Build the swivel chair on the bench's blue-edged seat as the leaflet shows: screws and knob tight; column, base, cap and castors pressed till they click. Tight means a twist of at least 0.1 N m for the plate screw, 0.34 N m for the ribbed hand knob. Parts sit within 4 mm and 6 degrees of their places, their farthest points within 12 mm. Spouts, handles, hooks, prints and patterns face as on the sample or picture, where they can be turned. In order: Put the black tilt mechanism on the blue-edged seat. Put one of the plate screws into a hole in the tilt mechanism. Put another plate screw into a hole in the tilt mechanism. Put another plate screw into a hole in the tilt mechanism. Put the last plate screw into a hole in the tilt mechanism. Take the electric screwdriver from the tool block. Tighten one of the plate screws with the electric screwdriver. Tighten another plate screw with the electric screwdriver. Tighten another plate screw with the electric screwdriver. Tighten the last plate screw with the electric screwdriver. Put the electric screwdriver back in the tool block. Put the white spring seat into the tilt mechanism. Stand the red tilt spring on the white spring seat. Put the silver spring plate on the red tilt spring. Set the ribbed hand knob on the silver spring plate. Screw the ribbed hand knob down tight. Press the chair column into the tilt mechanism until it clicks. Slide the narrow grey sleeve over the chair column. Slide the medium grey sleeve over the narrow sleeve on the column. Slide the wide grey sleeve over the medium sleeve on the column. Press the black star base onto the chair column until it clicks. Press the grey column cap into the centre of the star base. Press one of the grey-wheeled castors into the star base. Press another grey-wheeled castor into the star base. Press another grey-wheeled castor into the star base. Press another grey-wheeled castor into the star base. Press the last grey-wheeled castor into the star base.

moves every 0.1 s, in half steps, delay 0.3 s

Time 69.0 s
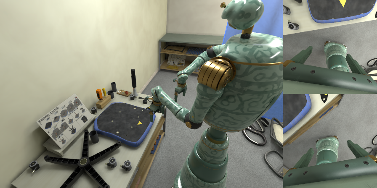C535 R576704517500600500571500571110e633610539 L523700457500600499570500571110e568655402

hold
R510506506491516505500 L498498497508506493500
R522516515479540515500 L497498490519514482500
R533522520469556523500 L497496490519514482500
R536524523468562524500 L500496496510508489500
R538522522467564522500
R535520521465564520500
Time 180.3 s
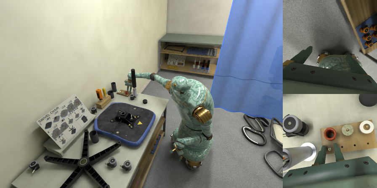C535 R447774652483591461408500539022e526720652 L571835469496599515469485594110e640788488

hold
R500500500500500500497
hold
R502498499500500500497
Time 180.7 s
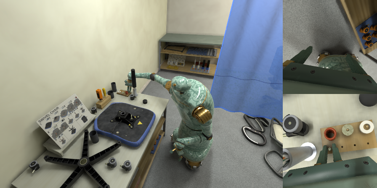C535 R448774652483591461408500539016e526720652 L571835469496599514469485594110e640788488

R502498499
R500498500500500500497
hold
R502492499
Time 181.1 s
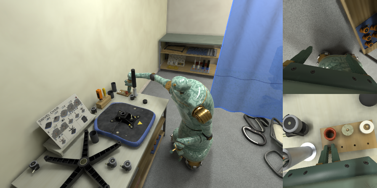C535 R447774652483591461408500539011e526720652 L571835469496599514469485594110e640788488

R503480501
R501464502
R500450500
R502452499
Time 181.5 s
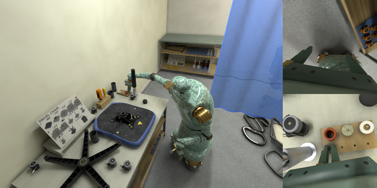C535 R447774652484591461408500539009e526720652 L571835469496599514469485594110e640788488

R502472499
hold
hold
hold
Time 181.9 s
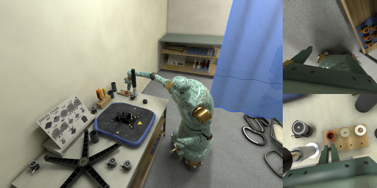C535 R447765652483591461408500539009e526719652 L571835469496599515469485594110e640788488

hold
hold
hold
R502500499
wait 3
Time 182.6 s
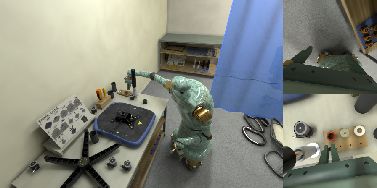C535 R447764652484591461408500539009e526718652 L571835469496599514469485594110e640788488

R485448518504502511500
R467398535506504522500
R460374535507504528500
R459376522507504528500
R461372509507504528500e473468481
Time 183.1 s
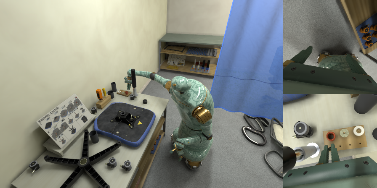C535 R446761653481591462408497540009e526718652 L571835469496599514469485594110e640788488

R464370498506504526500
R468368484507502524500
R474374471509500520500
R482378453510500517500
